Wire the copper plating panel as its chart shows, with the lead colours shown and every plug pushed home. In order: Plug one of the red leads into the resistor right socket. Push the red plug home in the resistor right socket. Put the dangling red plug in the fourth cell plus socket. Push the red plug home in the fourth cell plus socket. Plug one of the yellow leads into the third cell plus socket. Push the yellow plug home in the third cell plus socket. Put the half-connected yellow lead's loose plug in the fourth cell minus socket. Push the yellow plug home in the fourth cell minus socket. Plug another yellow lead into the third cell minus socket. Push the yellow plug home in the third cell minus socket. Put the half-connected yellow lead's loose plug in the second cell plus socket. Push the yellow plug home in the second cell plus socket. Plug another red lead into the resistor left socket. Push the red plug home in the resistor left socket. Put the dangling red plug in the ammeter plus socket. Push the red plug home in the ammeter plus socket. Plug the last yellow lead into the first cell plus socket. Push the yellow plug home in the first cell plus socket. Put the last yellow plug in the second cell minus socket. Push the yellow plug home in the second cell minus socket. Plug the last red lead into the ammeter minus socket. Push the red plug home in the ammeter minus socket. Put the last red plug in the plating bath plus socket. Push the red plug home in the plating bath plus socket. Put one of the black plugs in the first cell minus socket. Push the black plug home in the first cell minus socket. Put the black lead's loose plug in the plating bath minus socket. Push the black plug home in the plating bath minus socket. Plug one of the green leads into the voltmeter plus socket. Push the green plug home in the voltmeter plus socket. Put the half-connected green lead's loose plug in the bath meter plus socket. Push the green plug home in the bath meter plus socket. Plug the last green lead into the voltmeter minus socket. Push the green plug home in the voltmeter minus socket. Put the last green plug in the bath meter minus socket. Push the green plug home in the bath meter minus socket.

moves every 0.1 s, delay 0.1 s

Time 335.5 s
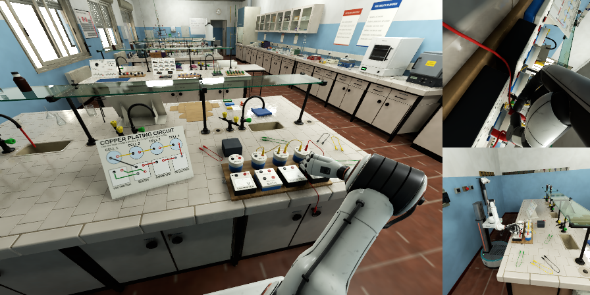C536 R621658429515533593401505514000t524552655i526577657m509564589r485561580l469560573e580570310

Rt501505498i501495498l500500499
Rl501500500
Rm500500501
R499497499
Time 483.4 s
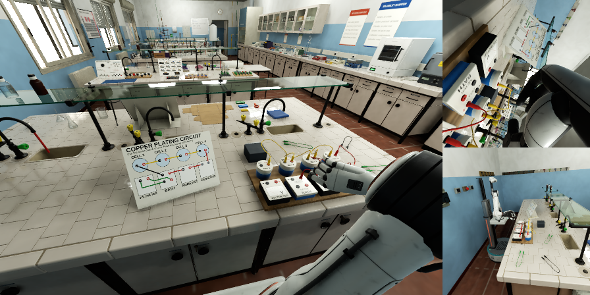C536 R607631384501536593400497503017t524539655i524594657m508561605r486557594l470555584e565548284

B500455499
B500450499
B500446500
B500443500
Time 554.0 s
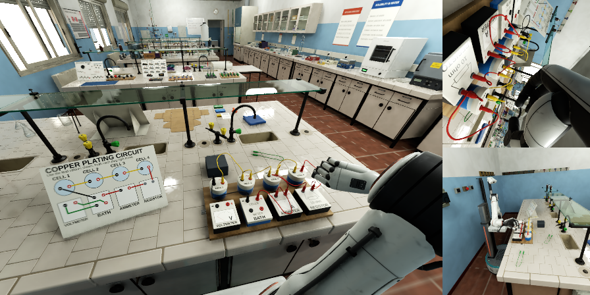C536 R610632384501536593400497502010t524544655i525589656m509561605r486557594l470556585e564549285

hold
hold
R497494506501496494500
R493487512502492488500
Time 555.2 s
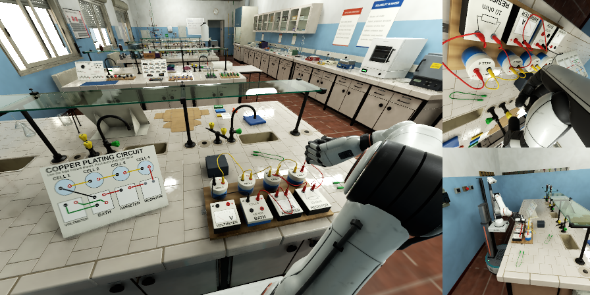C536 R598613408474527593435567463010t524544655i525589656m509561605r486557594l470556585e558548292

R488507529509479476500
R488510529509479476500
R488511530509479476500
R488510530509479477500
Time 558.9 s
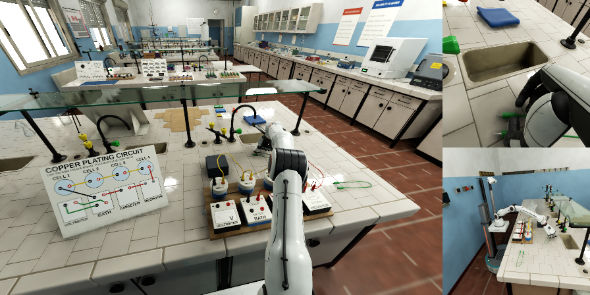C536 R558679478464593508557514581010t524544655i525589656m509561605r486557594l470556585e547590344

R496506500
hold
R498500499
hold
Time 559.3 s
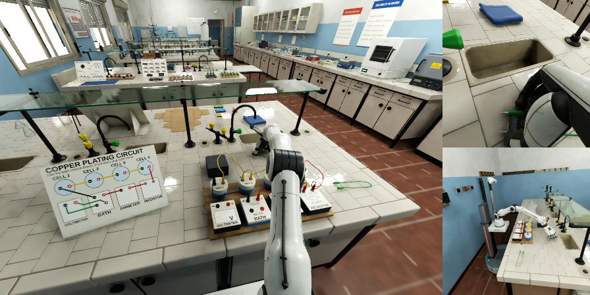C536 R557681479464593509557514581010t525544655i525589656m509561605r486557594l470556585e546590345

hold
hold
hold
Rt499499500
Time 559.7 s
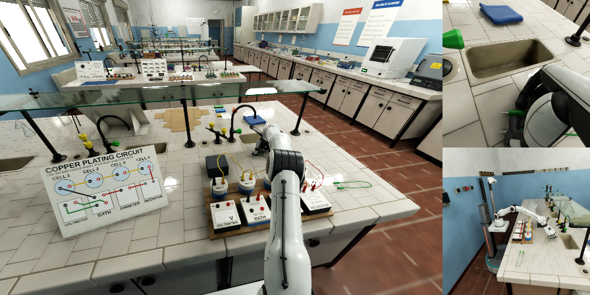C536 R556681479464593509557514581010t525544655i525589656m509561605r486557594l470556585e546590345

hold
Rt499504500i500495500
Rt500504500
Rt500504500i500495500
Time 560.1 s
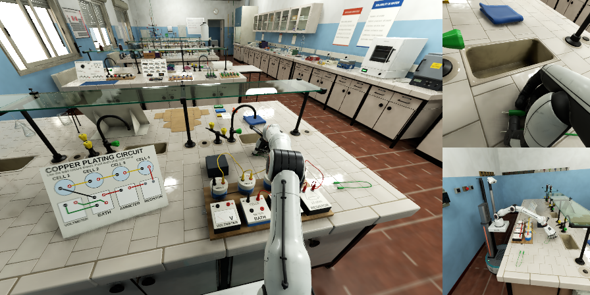C536 R556682479464593509557514581005t525547654i525586657m509561605r486557594l470556585e546590345

Rt500503500i501495500
Ri501495500
Rt499502500i500495500
Rt499503500i500495500
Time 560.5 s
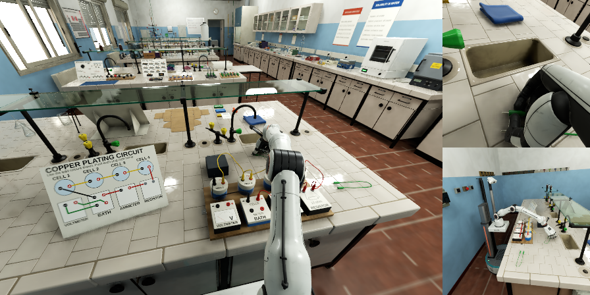C536 R556682479464593509557514581000t525550654i526580657m509561605r486557594l470556585e546590345

Rt499503501i500495500
Rt500501499i500498498l500500499
R500500499t501502498i501497497m500500497r500500497l500500497
Rt501502498m500500496r500500496l500500496
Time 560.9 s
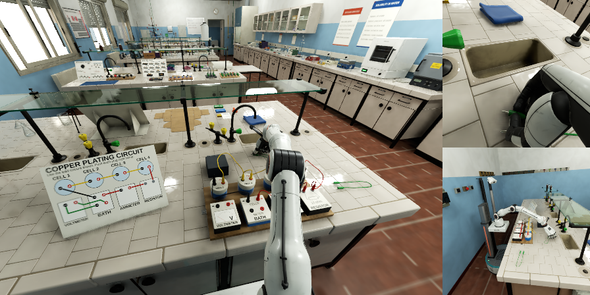C536 R557682479464593509557514581000t525551654i526578656m509561604r486557593l470556584e546590345

Rt500505499i501495499m500500495r500500496l501500496
Rt500506499m500500495r500500496l501501496
Rt500505499i500496499m500500495r500500496l501501496
Rt500505498m500500496r500501496l500501497
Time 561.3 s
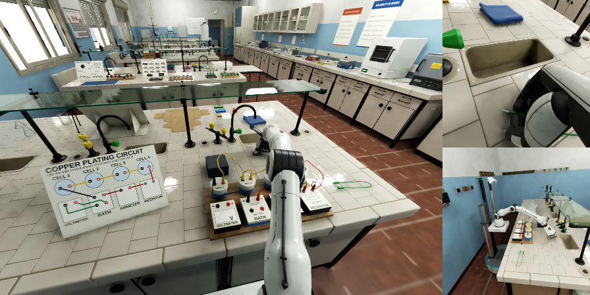C536 R557682479464593509557514581000t525551655i526578657m509562597r486557586l470557578e546590345

Rt501506497i501495497m500500496r500501496l500501497
Ri501494497m500500496r499501496l500501497
Rt501508496m500500496l500501497
R500499499t500504498i500497498m500500499r500500499l500500499
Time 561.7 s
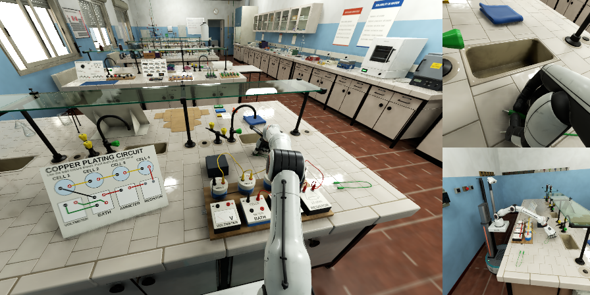C536 R557682479464593509557514581000t525551655i526578657m510562592r486558582l469558574e546590345

Rt499500500i500500501m500500503r501500502l500499502
Rt500499500i500501500m500500503
Rt500498500i500502500
Rt500497500i500503500
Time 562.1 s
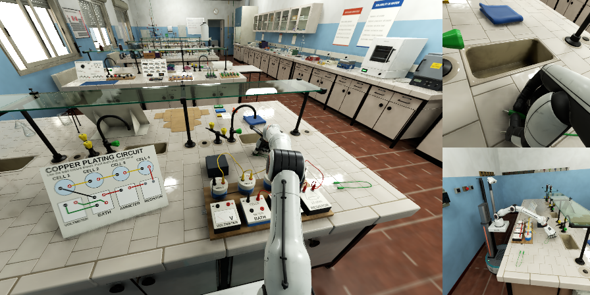C536 R557682479464593509557514581000t525550655i526579657m510562595r487558584l469557576e546590345

Rt500497500i499503500
Rt500494501i499507500m500500503r499499503l501500502
Rt500496500i499508500m500498505r499498504l500500504
Rt500499500i499507500m500498505r500498504l500500504
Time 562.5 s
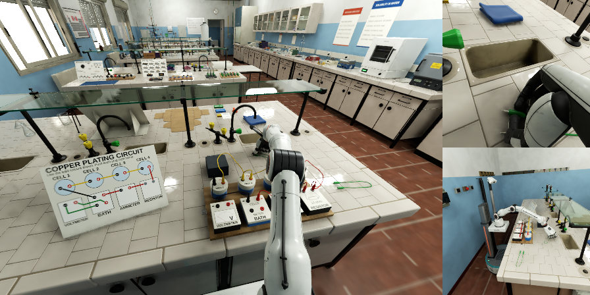C536 R557682479464593509557514581007t525545655i525585657m510561598r486557587l469557578e546590345

Rm499499505r500500503l500500504
R499499499t500502500m499502506r500500503
R499499498r500500503l500500502
Rm500501502r500500503l500499502
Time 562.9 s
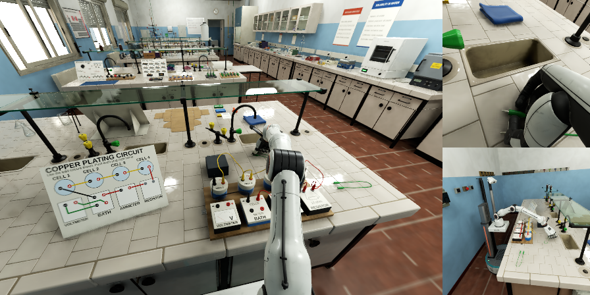C536 R556681479464593509557514581007t525547655i525589657m509561604r486556591l469557582e546590345

R499499498m500501501r500501502
Ri500499500r500501502l501499501
Ri500498500
Rl501500501
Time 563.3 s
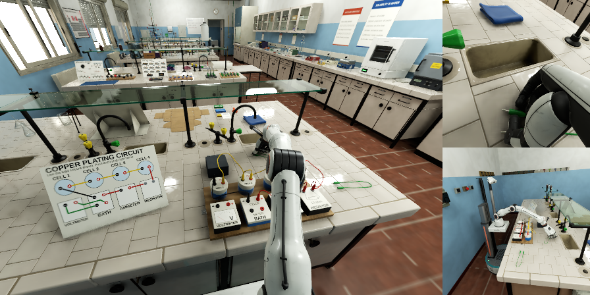C536 R556681479464593509557514581007t525547655i525589657m509562605r486557594l470556584e546590345

R500500499i500497500
R500502499
R500503499
R500499499
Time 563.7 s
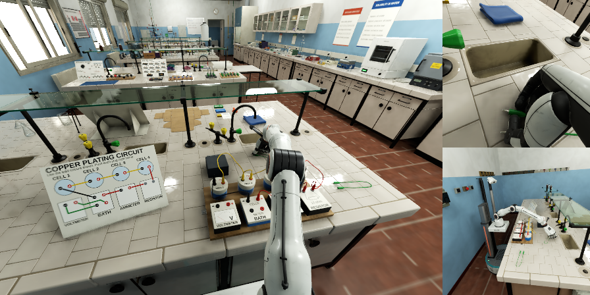C536 R556682479464593509557514581006t525547655i525587657m509562605r486557594l470556585e546590345

R499499498t499500500i500499500
hold
hold
hold
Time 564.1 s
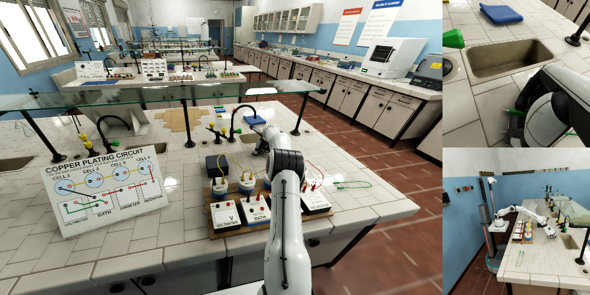C536 R556682479464593509557514581005t524547655i525586657m509562605r486557594l470556585e546590345

R500499499
Rt500502500i500497500
Rt500504500i501495500
Rt500504500i501495500
Rt500504500i501495500
Rt500503500i500495500
Rt500503500i500495500
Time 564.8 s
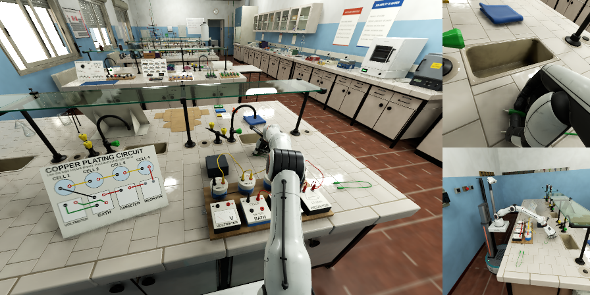C536 R556682478464593509557514581000t524552655i526580657m509562605r486557594l470556585e546590345

Rt500500499i500498499
Rt501503497i501496497m500500498r499501497l500500498
R499500499t501507496i501493495m500500495r500500496l500500496
Rt501508496i501493496r500500496l501500496
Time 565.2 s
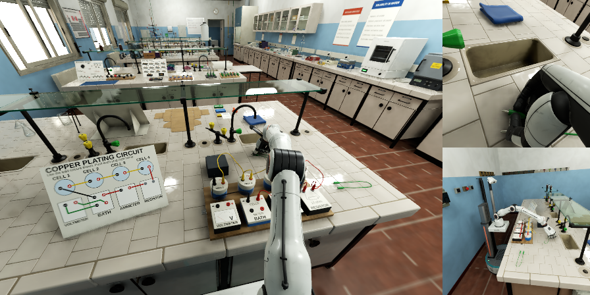C536 R556682478464593509557514581000t525552654i526578656m509562604r486557592l470556584e546590345

R500500499t500508497i501493497m500500495r500500496l501501496
R500501499t500505498i501496498m500500496r500500496l501501496
Rt500504499i501497499m500500496r500501496
Rt500505498i501496498m500500496r500501496l500501497
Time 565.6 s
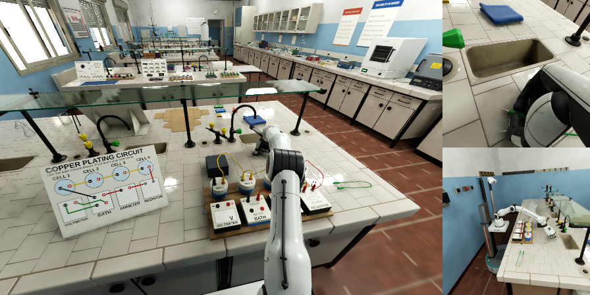C536 R556682479464593509557514581000t525552654i526578656m509562597r486557587l470557578e546590345

Rt500506498i501495498m500500496r499501496l500501497
Rt500507497i501494497m500500496r499501496l500501497
Rt500508497i501493497m500500496l500501497
Rt500509496i501492496m500501497r500502498
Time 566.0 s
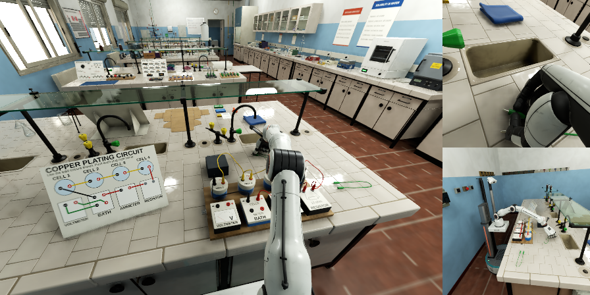C536 R556682479464593509557514581000t525552654i527578656m509562592r486558582l469558574e546590345

Rm500502498r500502498l500501498
hold
Rm500501499r499502499
R500498499
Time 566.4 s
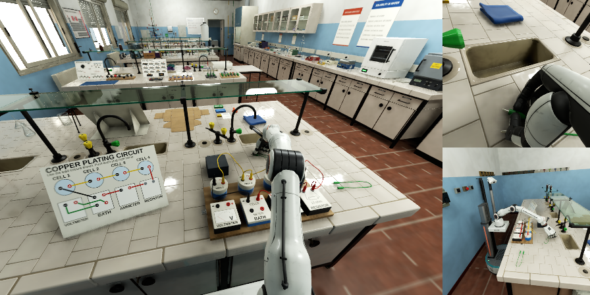C536 R556682479464593509557514581000t525552654i526578657m509564589r486561580l469560572e546590345

R500494497
R501487494t500508496i501493496
R502477489501499499500t500505498i501496498r500501499
R503468485501498498500t500504498i501497498
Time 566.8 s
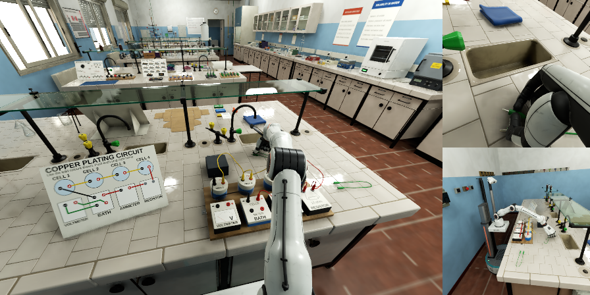C536 R557677476465593509557513581000t525552655i526578657m509564589r485561579l469560572e546585342

R502457481501493493500i501496498
R501448478501489488500t500505498
R499441482502485484500t500506497i500494497
R497441488503483481500t500507497i501493497
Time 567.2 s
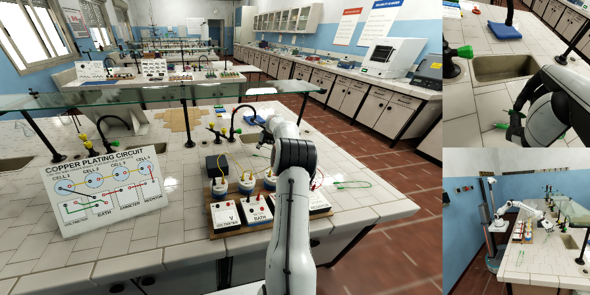C536 R559656469479597509545502589000t524552654i526578657m509564589r486562579l469560572e543570332

R496441492503483479500t501508496i502493496
R496443493502484479500t501509496i502492496
R497441493502484478500
R497442493502484478500
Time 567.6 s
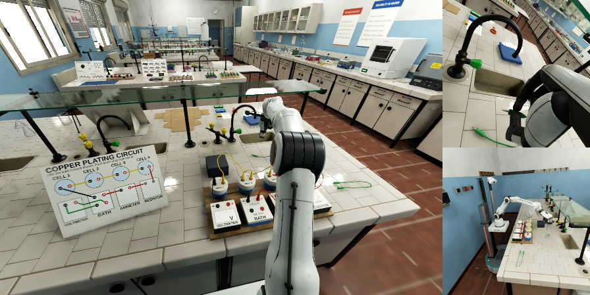C536 R559628466512598513516485598000t525553655i527578657m509564589r486562579l469560572e539561322

R497442493503485478500t500507496i500493496
R496443492503486478500t500506497i500494497
R497443492502487478500i501495497
R497443492502488478500t500504498i501496498
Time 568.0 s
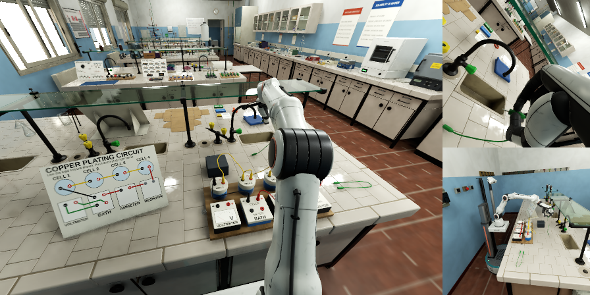C536 R559602464540589523488480597000t525552655i526578657m509564589r486562579l469560572e535554314

R498445492503489478500t500505498
R498444492503489477500t500504498
R498444492502490477500
R499445492503492477500
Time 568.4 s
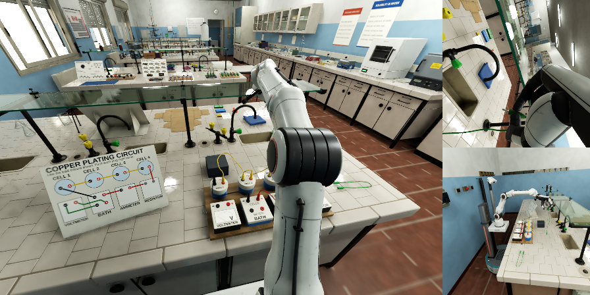C536 R559580462561572534468483593000t525552655i526578657m509564589r486562579l469560572e533550307

R499448492503493477500t500505497i501495497
R499451492502493478500t500506497i501494497
R499457494502495482500
R500465495502496486500t500507497
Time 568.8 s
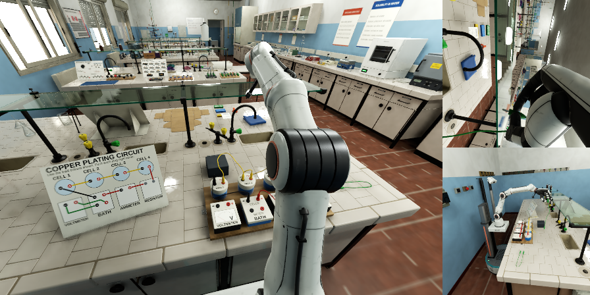C536 R560557460576548544455491589000t525552655i526578657m509564589r486562579l469560572e531548302

R500474496502497488500t500508496i501493496
R500479496502498491500t500509496i501492496
R500487496501499495500t500508496i501493496
Rt500505498i501496498
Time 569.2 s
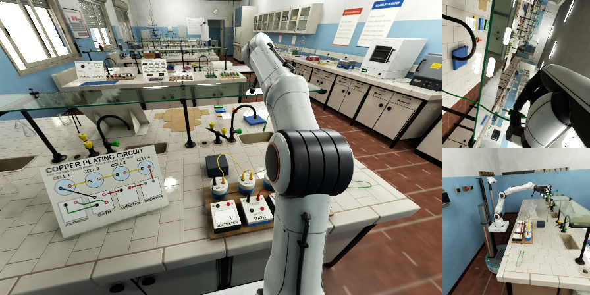C536 R560548459580536547450496587000t525552655i526578657m509564589r486562579l469560572e530547300

Rt500504498
Rm500500501r500500501l501500501
Rr500499501
hold
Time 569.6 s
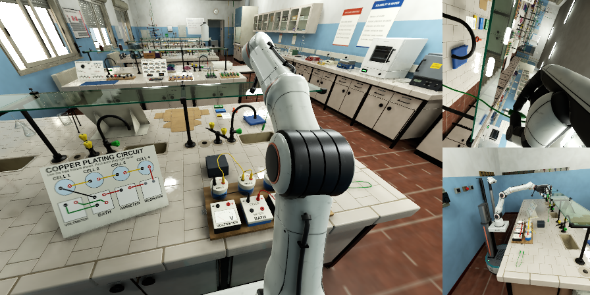C536 R560548459580536547451496587000t524552655i526578657m509564590r486561580l469560573e530547300

R501499498
hold
R501499498
R501499498
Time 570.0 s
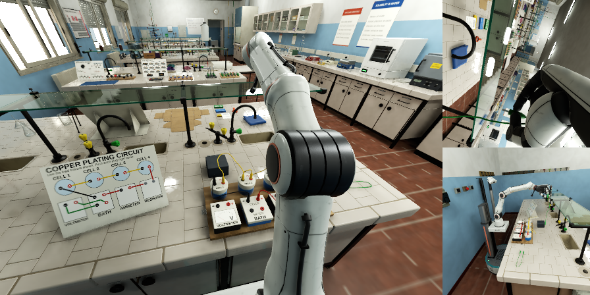C536 R560548459580536547451496587000t524552655i526578657m509564590r486561580l469559573e530547300

hold
hold
hold
B500502500
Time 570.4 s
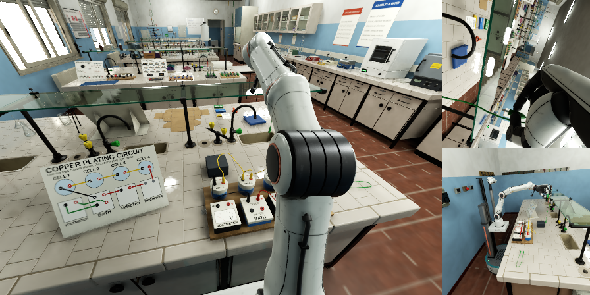C536 R560548459580536547451496587000t524552655i526578657m509564590r486561580l469559573e530547300

B499507500
B497515500
B496523500
B495530500
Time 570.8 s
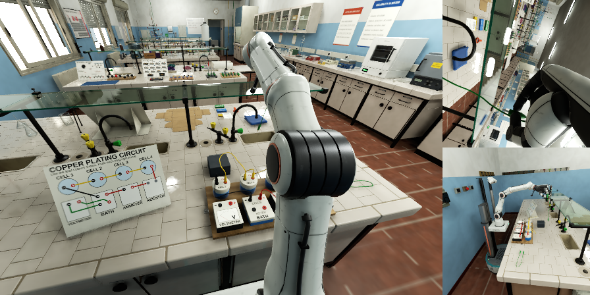C536 R560548459580536547450496587000t524552655i526578657m509564590r486561580l469559573e530547300

B494537500
B493544499
B492550499
B491556500
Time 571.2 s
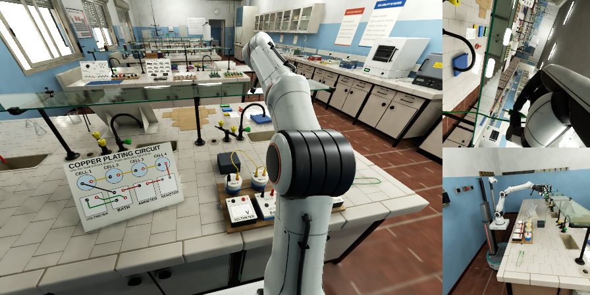C536 R560548459580536547450496587000t524552655i526578657m509564590r486561580l469559573e533547301

B491559500
B490563500
B490566500
B489569499
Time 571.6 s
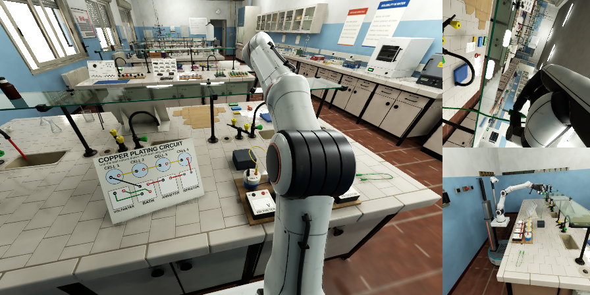C536 R560548459580536547450496587000t524552655i526578657m509564590r486561580l469559573e534547301

B489569499
B489570500
B489568500
B489568499
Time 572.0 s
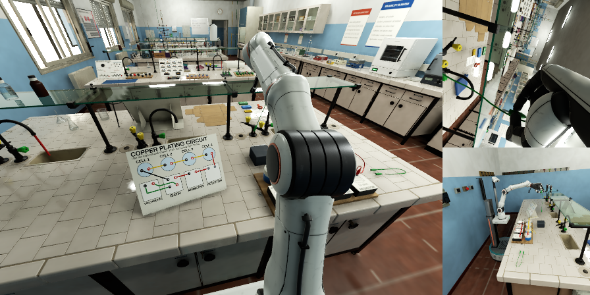C536 R560548459580536547451496587000t524552655i526578657m509564590r486561580l469559573e531547300

B490565499
B491561500
B491557500
B491553500
